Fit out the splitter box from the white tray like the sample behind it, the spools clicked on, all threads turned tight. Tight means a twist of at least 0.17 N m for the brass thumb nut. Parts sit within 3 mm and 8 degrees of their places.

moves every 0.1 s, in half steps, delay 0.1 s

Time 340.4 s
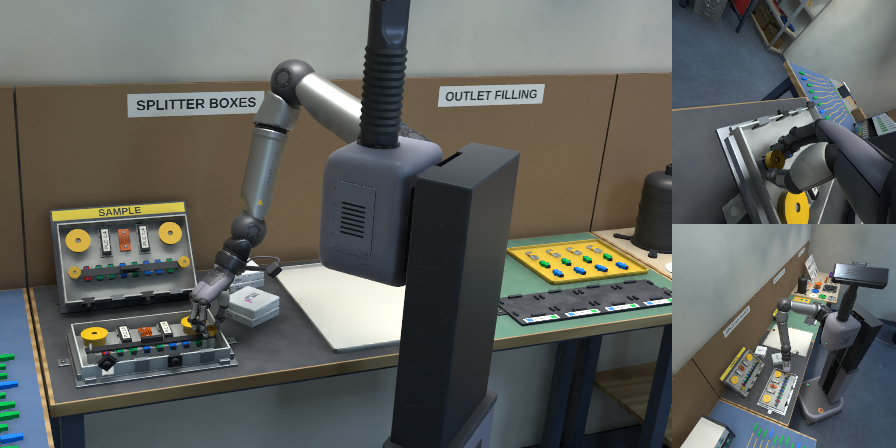C521 R449699632500600500429500430020t509522604i520555605m505554605r492536547e484588675

R499500494500436500500t502496500i500506500m500506500r500500501e599620617
R499500504502422501500t504497500i500505500m500506500r500499504
R498498512502416501500t506503500i500498500m500497500r500498509
R501498508500428500500t503503500i500495500r500498508
R499496502499448502500t501502500
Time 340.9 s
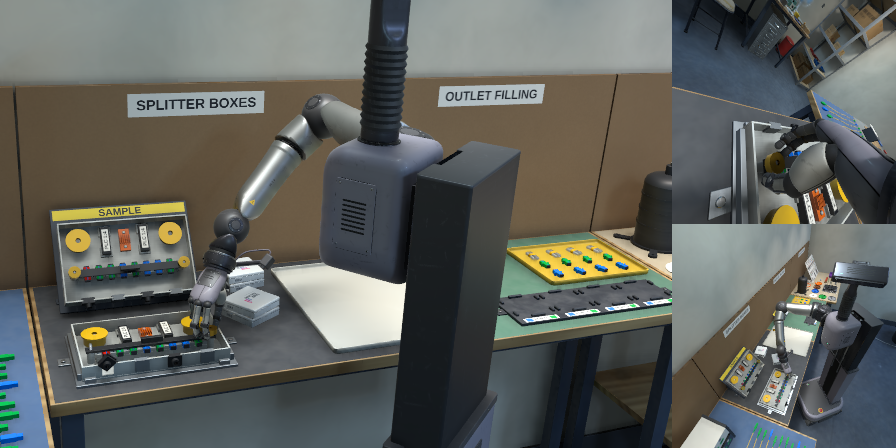C521 R449699632500600500470500404029t512517604i520559605m505559605r492534552e499612691

R501498498499470502500i500495500m500502500
R501498498i500495500
Rt500502500i500499500m500499500
Rt501510498i499496498m500493498r500500499
R500500497500506500500t502519495i499492497m500488496r500500497
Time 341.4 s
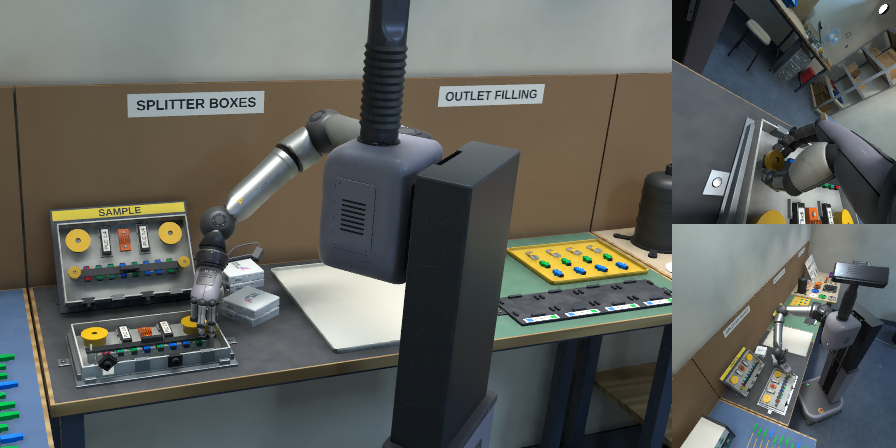C521 R449698632500600500488500401024t513519604i520554606m505557605r492534556e499614691

R500500497500512500500t502523492i498489496m500489495
R500498497500522500500t502520494m500492497
R500498497500530500500i498489496r500500498
R501498498500536500500t503516495i499490497m500493498r500500498
R501498498500538500500t504516495r500500498
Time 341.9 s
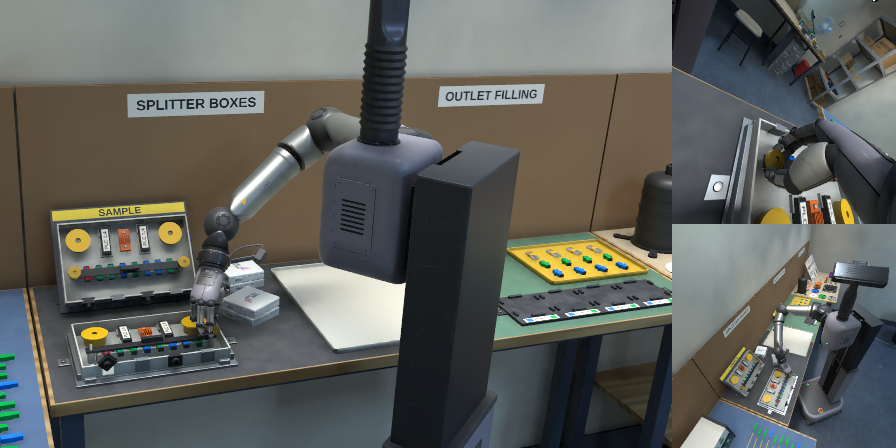C521 R449699632500600500475500403017t511523604i520553605m505552604r492534552e500612692

R501498498500540500500t505518495i498490497m499492497r500500498
R500498497501540498500t506520494i498489497m499490496r500500498
R500498497500540500500t507523492i497488496m499488495r500500498
R499498494500538500500t508524491i498487496r500501498
R500498497500538500500e422402418
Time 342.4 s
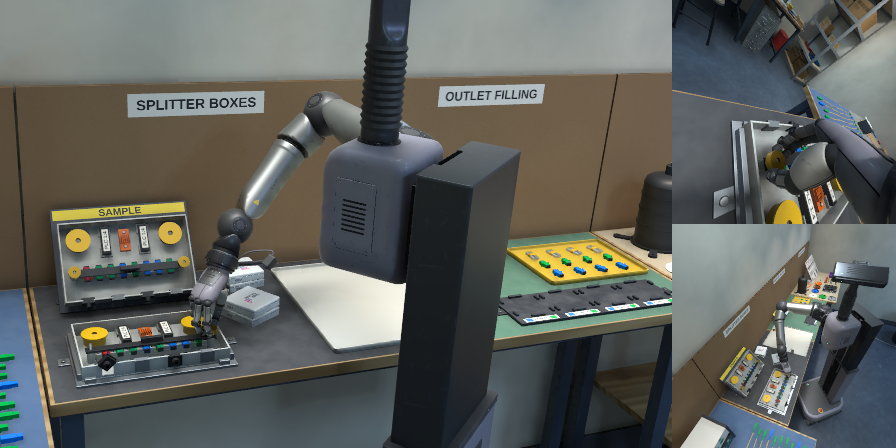C521 R449699632500600500448500414016t509523604i520552605m505552605r492534549e494600688

R498498499500540500500t510525491i498489496e426414410
R499498502501536498500
R499498502503530500500t513526490i497491496r500501499
R499498502503520500500
hold
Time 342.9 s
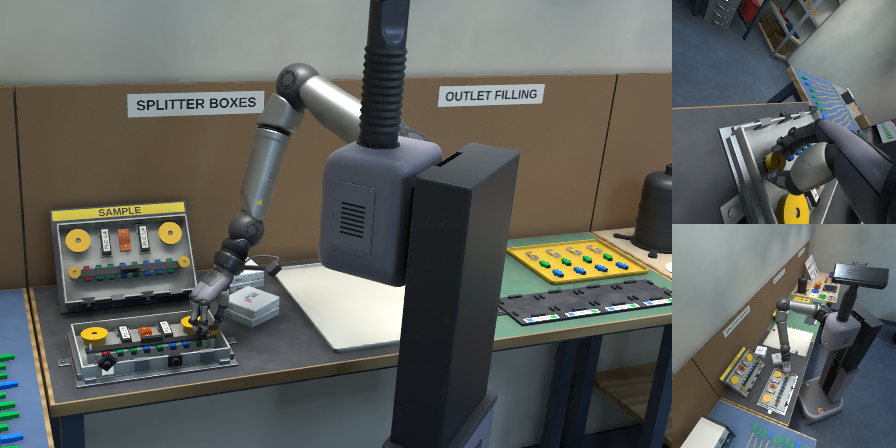C521 R449699632500600499430500428016t508523604i521551605m506552605r492535548e484588675

hold
Rt512525490i497488495m499487493
hold
hold
Rt508516496i498493498m499492497
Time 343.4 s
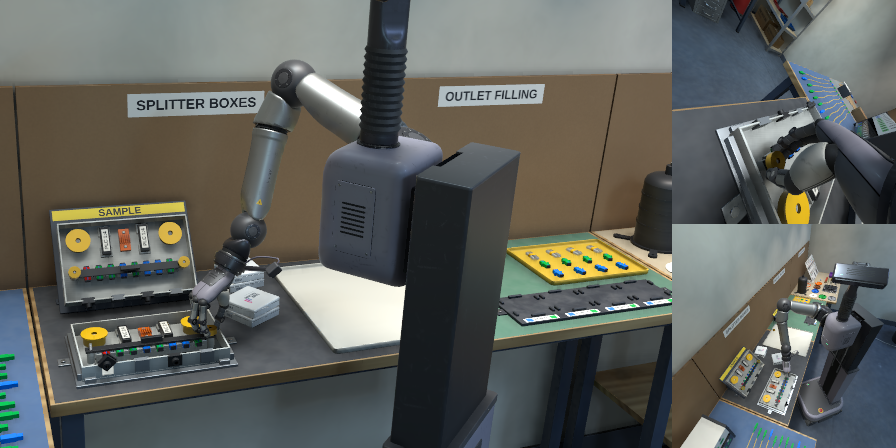C521 R449699632500600500427500431016t510523604i520551605m505552604r492536547e482587673

Rt501503500i500499500m500499500
R501486498t499499500i500501500m500501500
R500474500t500498500i500502500m501502500
R501458498t500497500i500503500m500503500
R501450498t501495500i500506500m500507500r500499501
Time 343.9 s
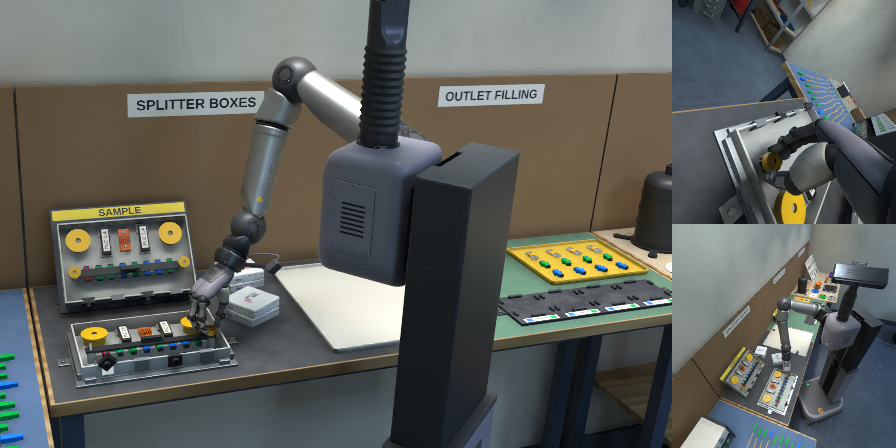C521 R449696632500600500427500432021t509521604i520554605m506554605r492536547e483585673

R501452498t502495500i500508500m500508500r500499504
R501460498r500498505e528476512
R500474497t502499500r500498505
Rr500499504
Rt501500500i500501500r500500503
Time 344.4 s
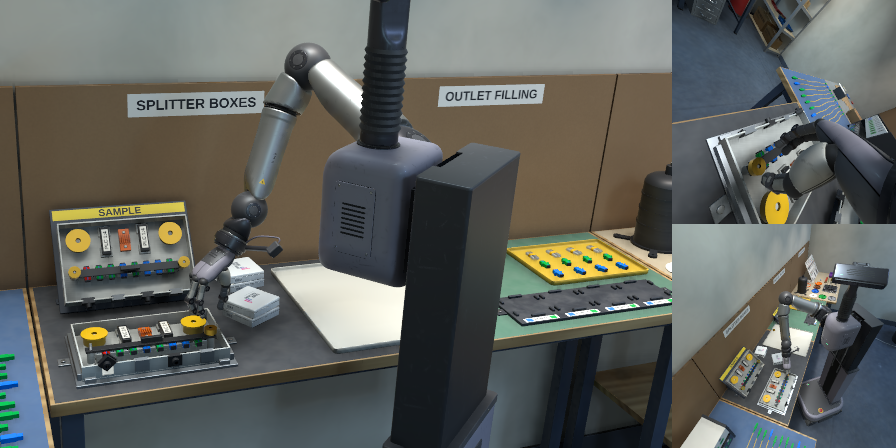C521 R449688632500600500427500432034t512516604i520562605m506563605r492533553e489578674

hold
R501500498
Rr500500501
B500500496
B500500484
B500500467
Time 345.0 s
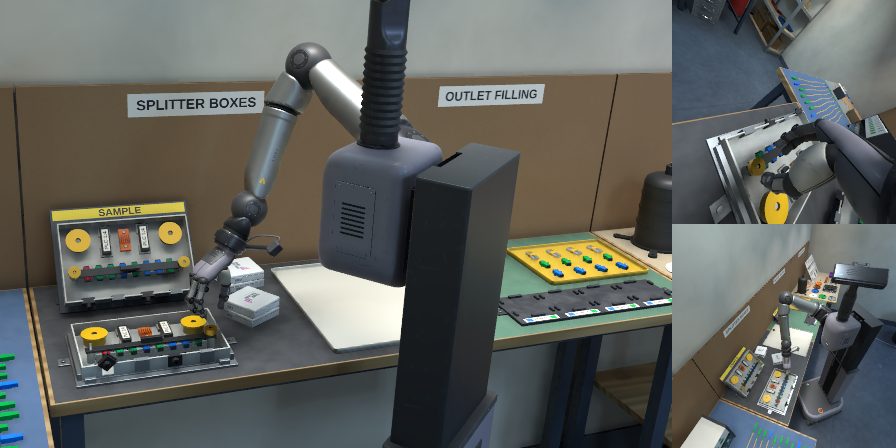C521 R449688633500600500426500432034t512516604i520563605m506563605r492534555e491578675

B500500451
B500500440
B500501435
B500501435
B500500440
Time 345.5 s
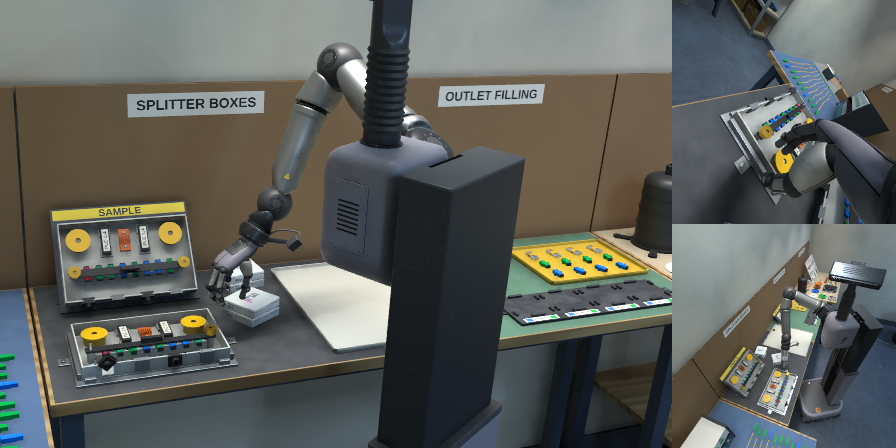C521 R459688647500600500415500447034t512516604i520563605m506563605r492534555e506578681

B500500451
B500500465
B500500481
hold
hold
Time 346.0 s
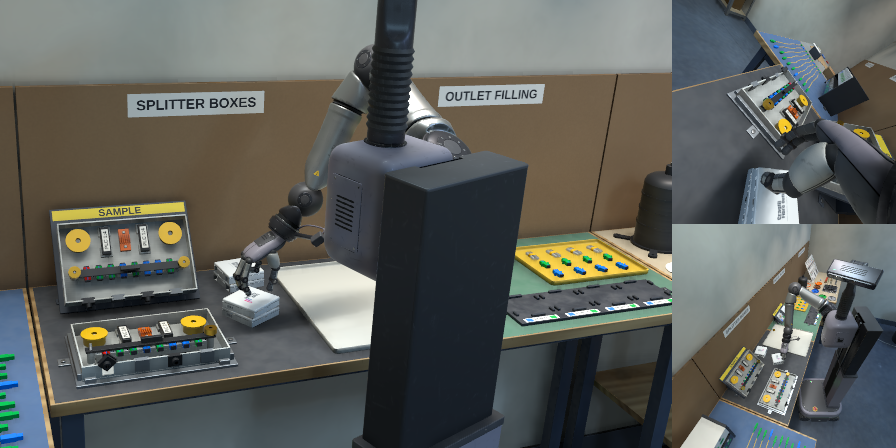C521 R470688657500600500408500461034t512516604i520563605m506563605r492534555e522578683

hold
hold
R500498500t501499500i500501500m500501500
R505498507t501498500i500502500m500502500
R514496521
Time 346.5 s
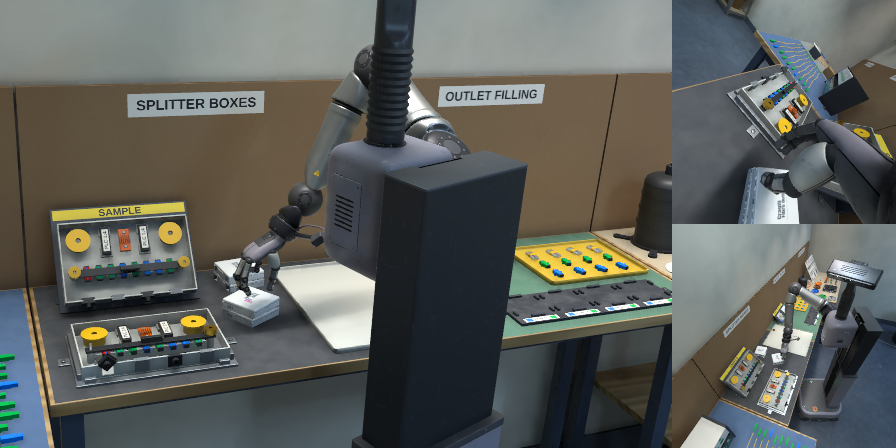C521 R470688658500600500408500461036t513515604i520563605m506564605r492534555e522578683

R533496552
R551496584t500499500
R566498609
R577500625
R583500633
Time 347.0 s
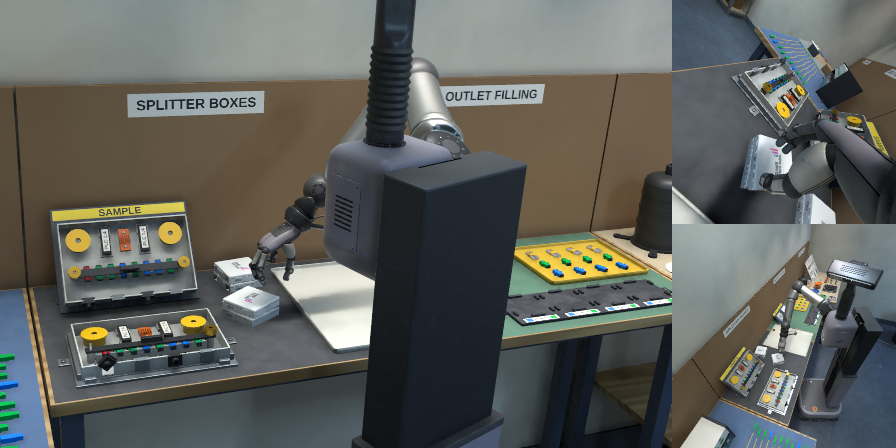C521 R480687675500600500408500461038t513514604i520564605m506565605r492534555e551590693

R585500637500502500500
R588500637
R586500635
R585500637
R584498636
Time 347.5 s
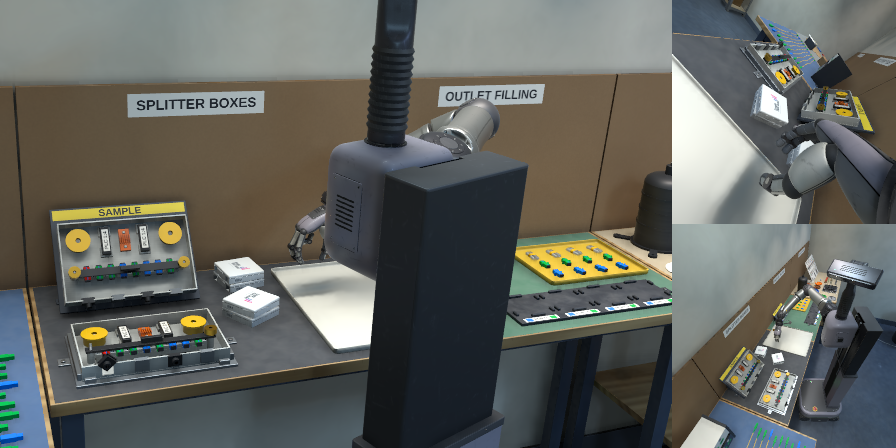C521 R499687705500600500408500462038t513514604i520564605m506565605r492534555e576605690

R582498637501502498500
R582500635
R577506628
R570518620
R558538597502500501500e449550516
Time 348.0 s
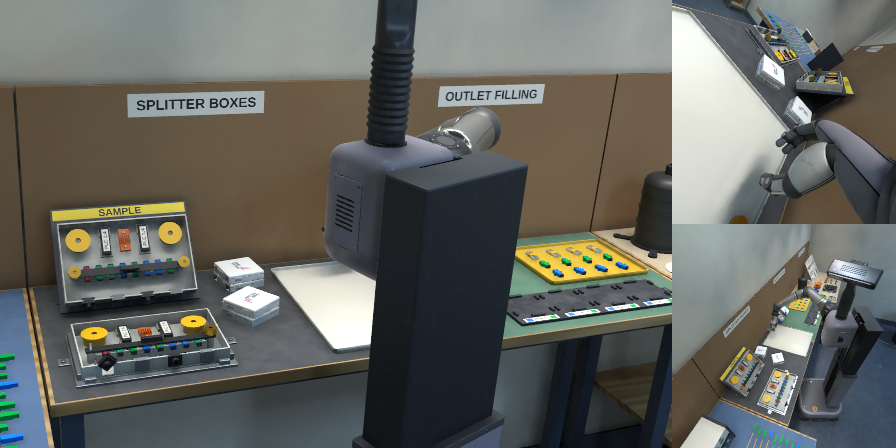C521 R516689733500600499407500463038t513514604i520564605m506565605r492534555e574609692

R542554572e446562513
R528552542e458558508
R514540521e470540502
R505526507e486526499
R500516500e494518498
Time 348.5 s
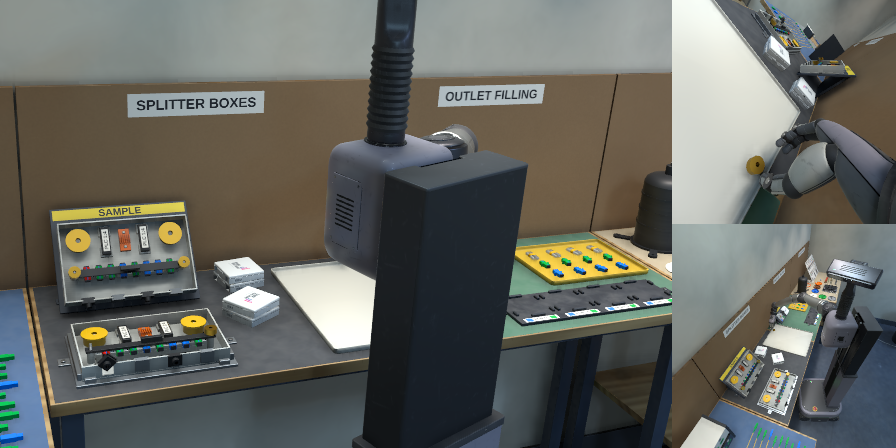C521 R522698743500600500407499462038t513514604i520564605m506565605r492534555e565620693

Re498512499
R501504498
hold
hold
hold
hold
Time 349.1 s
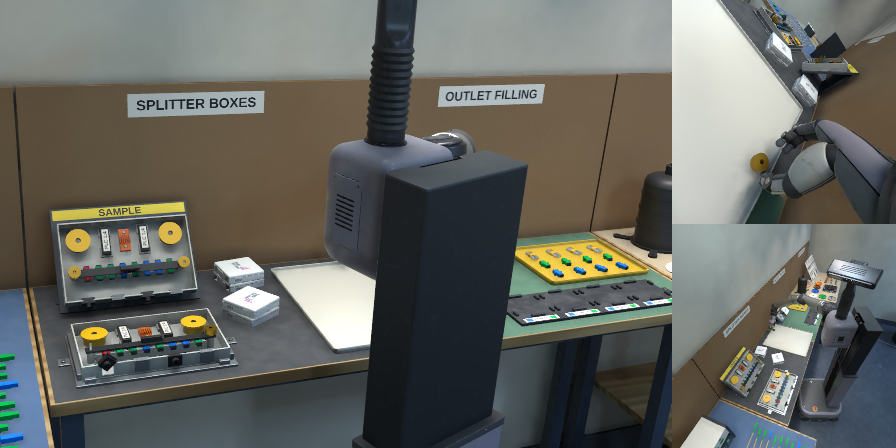C521 R522700743500600500407500463038t513514604i520564605m506565605r492534555e565621693

hold
hold
R500496497
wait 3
R501502496
R503506492
R503514492e505516497
R503522492
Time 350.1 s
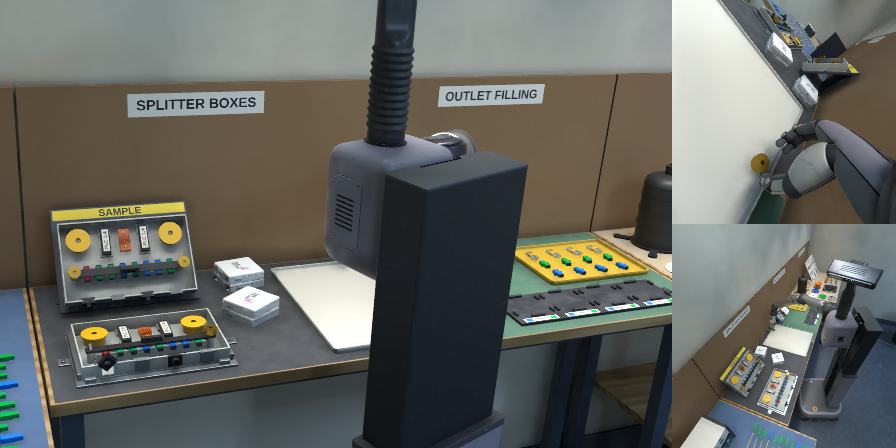C521 R523700742500600500407500463038t513514604i520564605m506565605r492534555e566622693

R501526496
R500526497t500504500i500496500m500496500
R500522497t500505500i500495500m500495500
R498514499e492520497
Rt500504500i500495500m500495500e498516496
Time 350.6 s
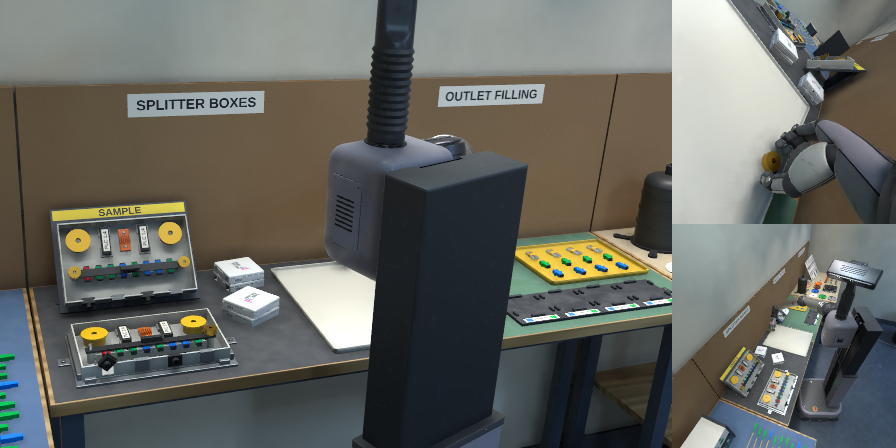C521 R523706742500600500407500462031t513517604i520561605m506561605r492534555e564626693

R500502497t500504500i500495500m500495500
Ri500495500m500495500
R500496497t500504500i500495500m500495500
R500480497t500504500i500495500m500495500
R498460496t500499500i499499500m500495500
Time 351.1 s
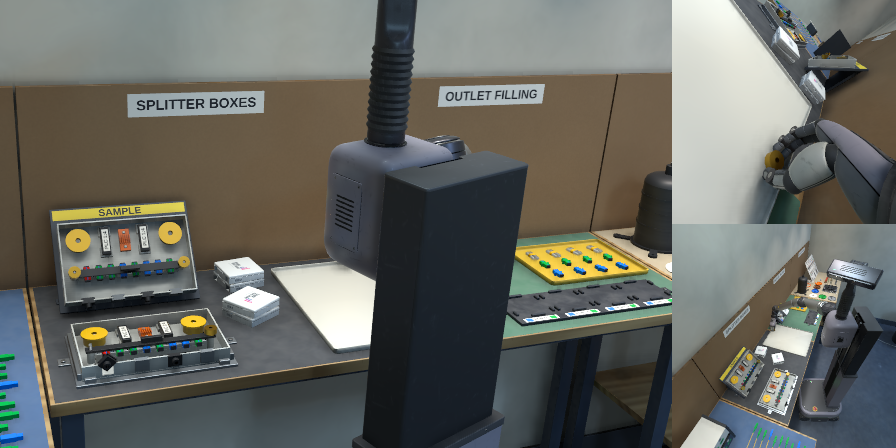C521 R523706742500600500407500463021t513521604i521554605m506554605r492534555e565627692

R491434485t500503499i499499499m500499499
R481418467t500509498i499497499m499498499r500500498
R465418441t501513497i499495499m499497498
R451430417r500500497
R433452395t501511497i499493498m500495498
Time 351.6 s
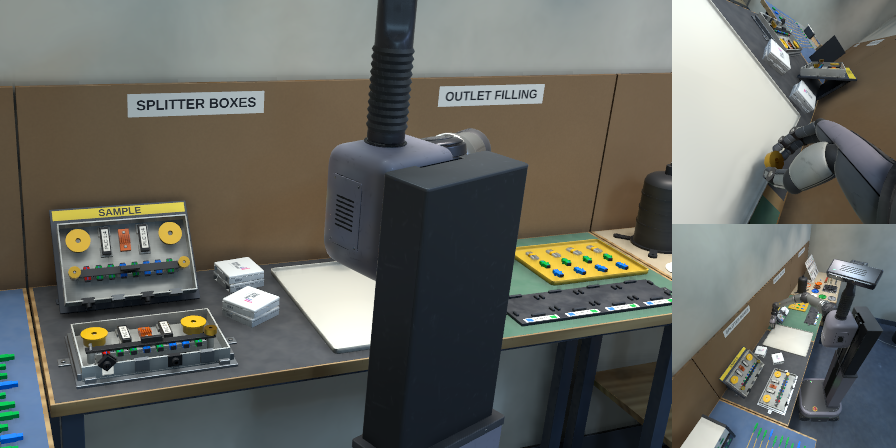C521 R519692736500600500407500463018t513523604i520554606m505553605r492534554e576617690

R418470381t501512497m500494498r500500498
R406486374i499492498r500500498
R401494375i499493498r500500498
R396498376t500512497r500500498
R394498380
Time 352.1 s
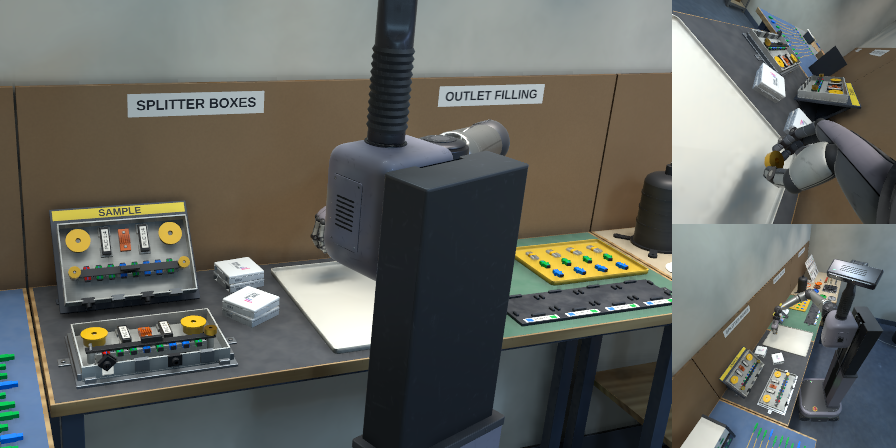C521 R503688714500600500407500463018t513523604i520553605m505553605r492534551e580614689

R389498383r500500498
R384498389e422500527
R380498394
R376498399r500501499
R372496403
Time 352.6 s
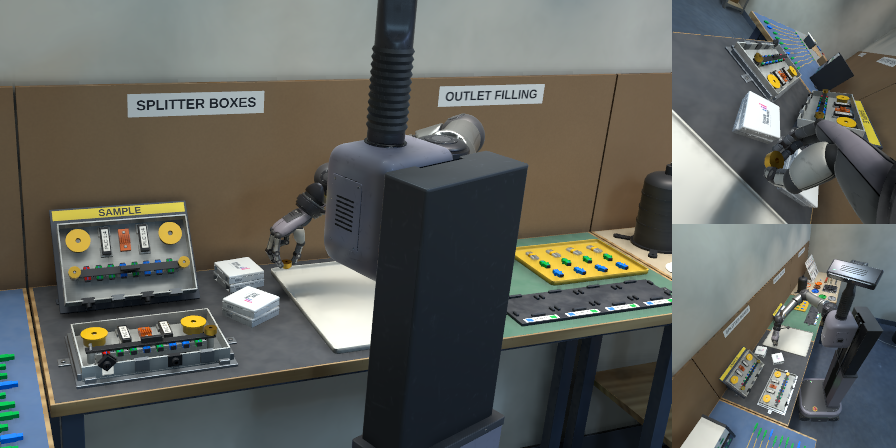C521 R476688688500600500407500462018t512523604i520553605m505553605r492534548e561612695

R376498411
R401498431
R432498454r500501499
R457498471
R462498474
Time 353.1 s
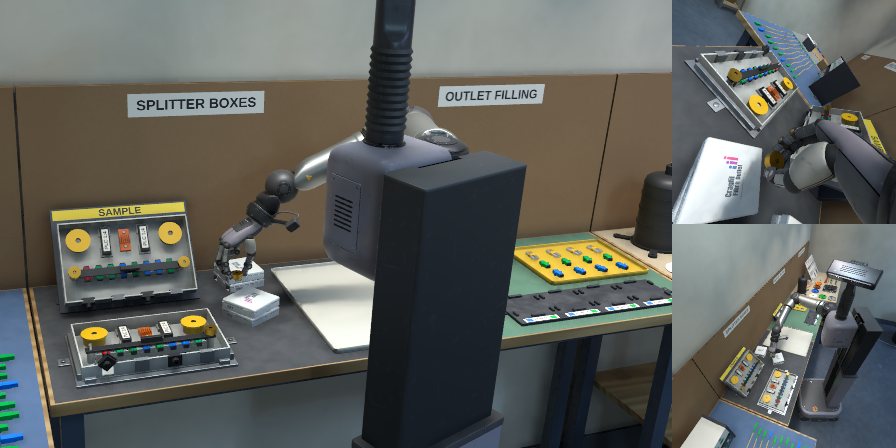C521 R455688673500600500407500462018t512523604i520553605m505553605r492535547e540611696

R439498464
R409498450e375442464
R382498442e352444448
R366496444
R366498447
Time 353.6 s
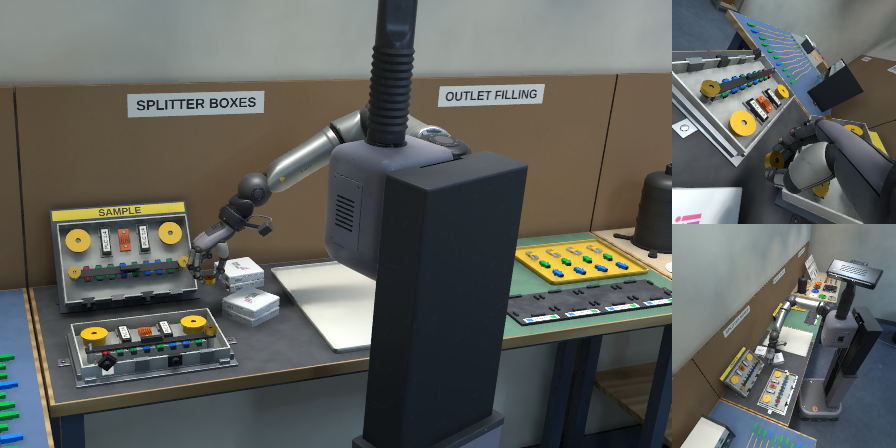C521 R438687665500600500407500462018t512523604i520553605m505553605r492536547e517605689

R376498450
R403498461
R428498471
R460498483
hold
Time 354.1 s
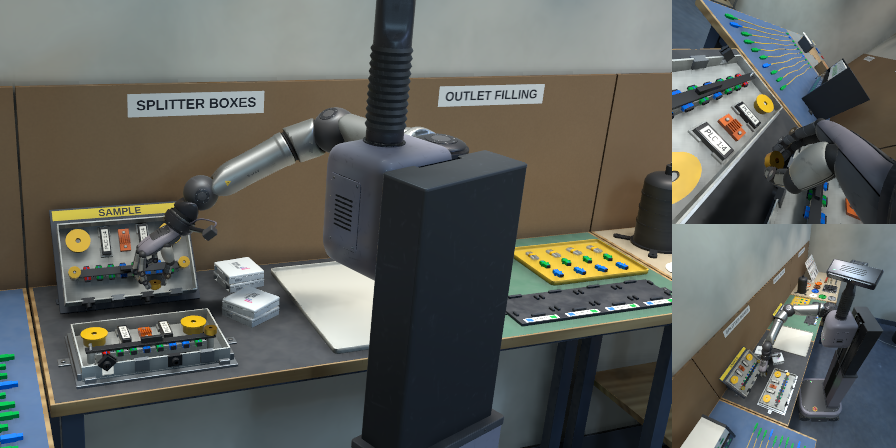C521 R415687656500600500407500462018t512523604i520553605m505553605r492536547e502612678

hold
hold
hold
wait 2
R500500500
hold
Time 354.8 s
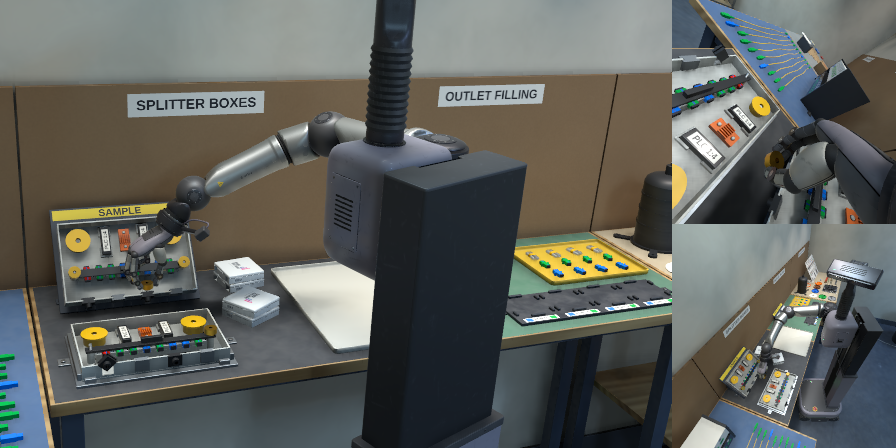C521 R414688656500600500407500463018t512523604i520553605m505553605r492536547e501612678

hold
hold
R501498498
B500500508
B500500523
B500500540
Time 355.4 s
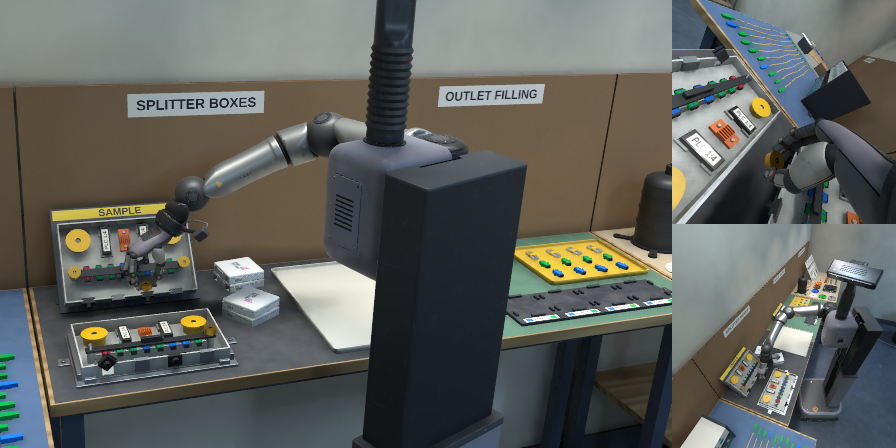C521 R412688653500600500408500460018t512523604i520553605m505553605r492536547e498612677

B500500554
B500500563
B500499566
B500499563
B500500555
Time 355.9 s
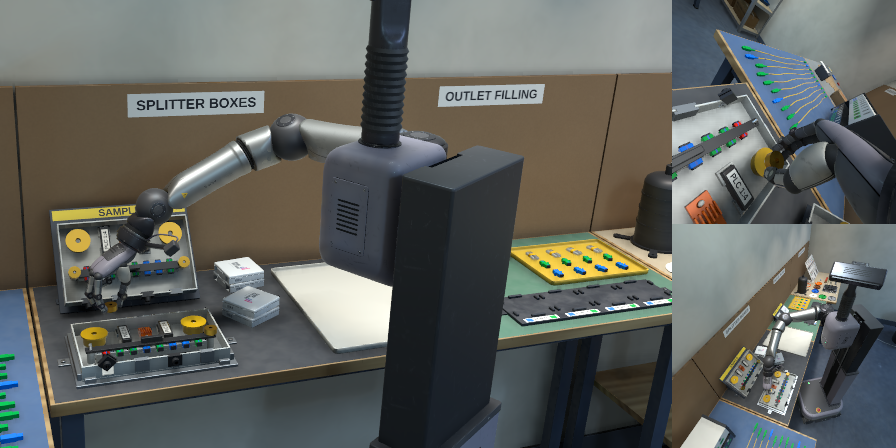C521 R400688624500600500420500440018t512523604i520553605m505553605r492536547e479612668

B500500543
B500500528
hold
hold
B500500500
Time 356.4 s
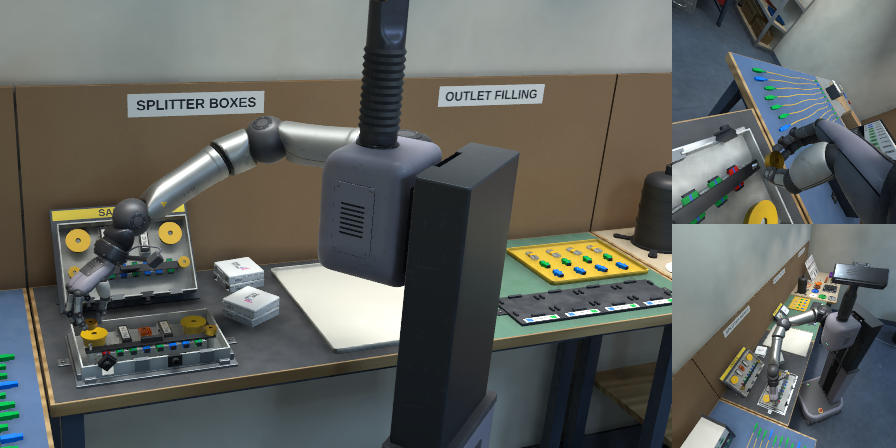C521 R397688612500600500426500433018t512523604i520553605m505553605r492536547e472612663

R501496498
hold
R501494498
R501496498500496500500
R501500498500486500500
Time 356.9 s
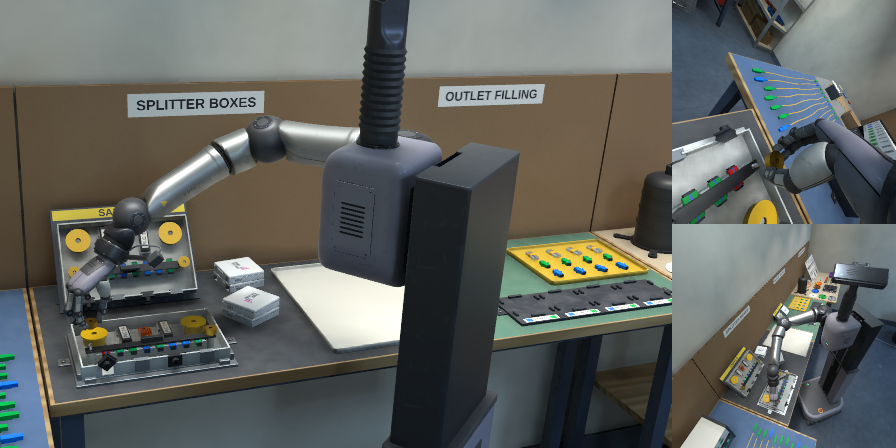C521 R397687612500600500426500432018t512523604i520553605m505553605r492536547e472612663

R501506496500476500500
R500516497500474500500
R501524496500478500500
R501524496500486500500
R502518497
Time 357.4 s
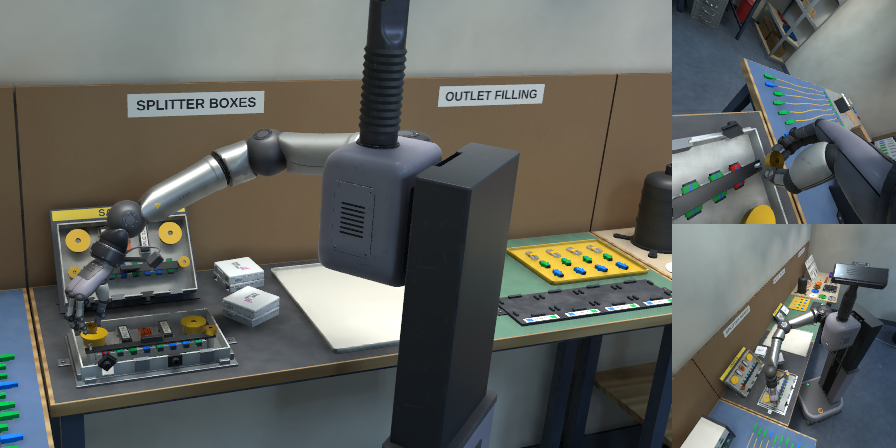C521 R397691612500600500437500422018t512523604i520553605m505553605r492536547e472620662

R501508498
R501504498
hold
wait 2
R500504497
R500510497
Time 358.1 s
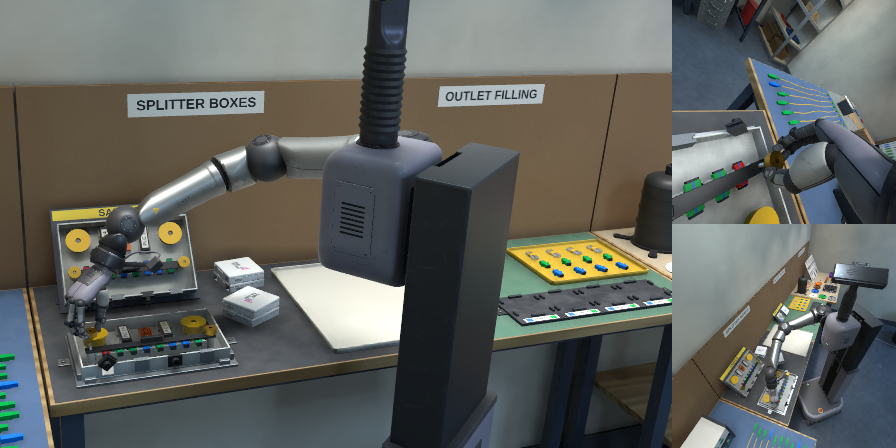C521 R397692612500600500438500421018t512523604i520553605m505553605r492536547e472621661

R500516497
R500516497
R500512497
R501508498
R500504500
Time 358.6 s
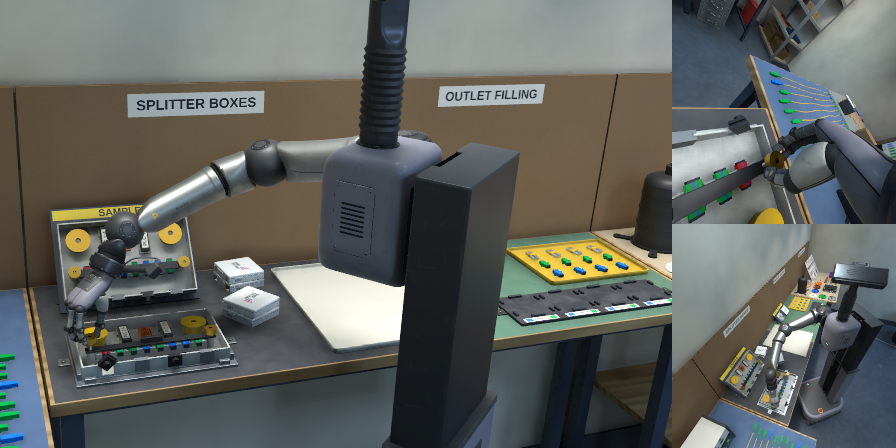C521 R397695611500600500438500421018t512523604i520553605m505553605r492536547e472623660

hold
R498500499
R498500496
hold
R501500496
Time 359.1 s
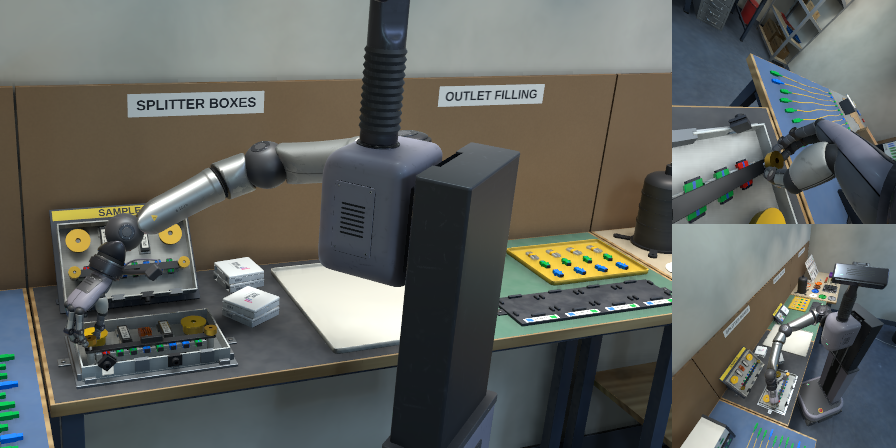C521 R397696611500600500438500421018t512522604i520553605m505553605r492536547e472624659

R502500497
R503500500
R502500501
R499500502
R498500499
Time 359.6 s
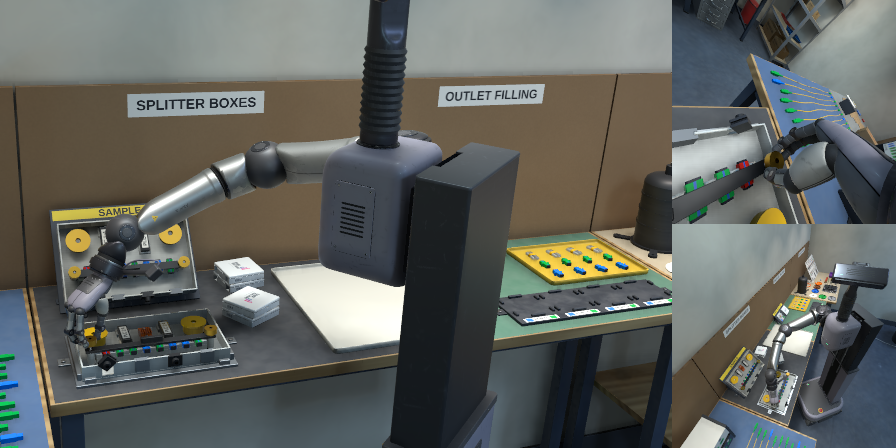C521 R397696611500600500438500421018t512522604i520553605m505553605r492536547e472624659

hold
R501500496
hold
hold
R501502498
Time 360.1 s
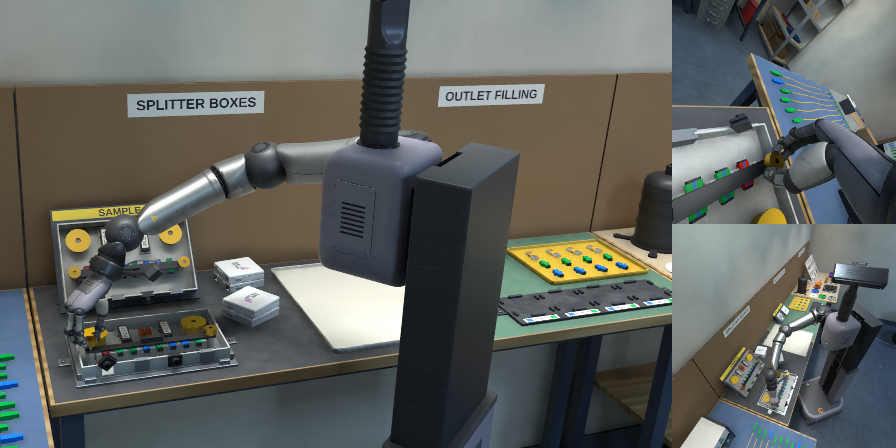C521 R397696611500600500438500421018t512522604i520553605m505553605r492536547e472624659

hold
R500502500
hold
hold
hold
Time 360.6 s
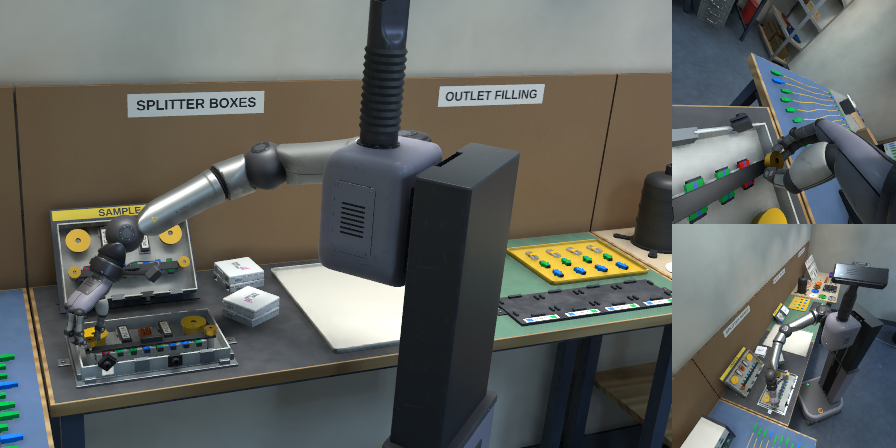C521 R397696611500600500438500421018t512522604i520553605m505553605r492536547e472624659

R501504498
R501506498t501510498i499495499m500496498
Rt500503499i500498499m500499499
Rt500499500i500501500m500501500
Rt500498500i500502500m500503501
R500496497t500497500i500504500m500504500
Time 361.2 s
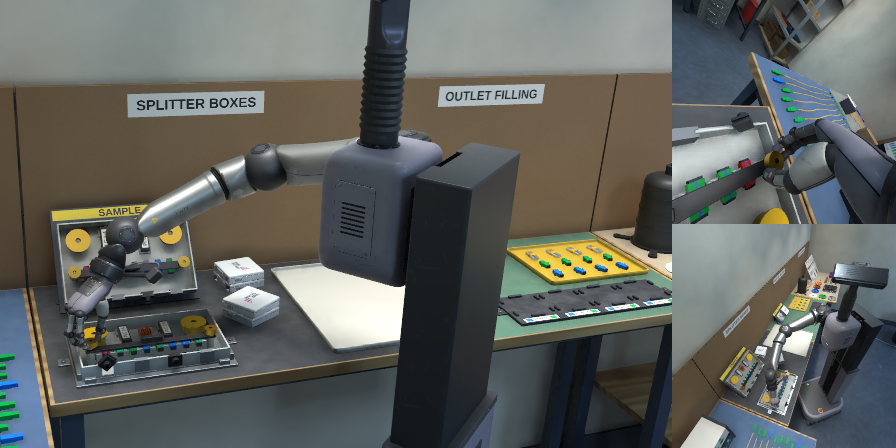C521 R397697611500600500438500421021t512520604i520554605m505554605r492536547e472625659

R502476497500496500500t500496500i500505500m500505500
R509454495500490500500t500495500i500507500m500507500r500499504
R530446491500468500500t500497500r500498505
R552450486500446500500t500499500r500498505
R568468482500426500500r500499505
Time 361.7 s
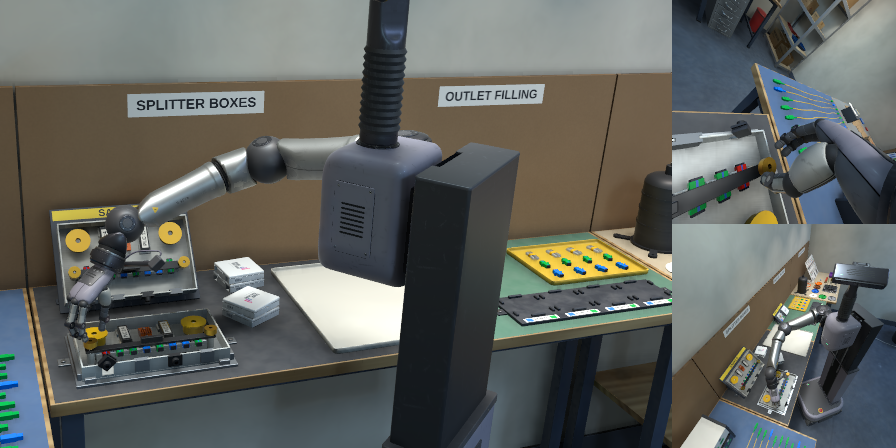C521 R401690610500600500451500413033t512516604i520562605m505561605r492534552e473621662

R572482483500416500500
R572494483500412500500
R571496488500410500500
R569498491500410500500t500501500
R568498495500410500500r500500501
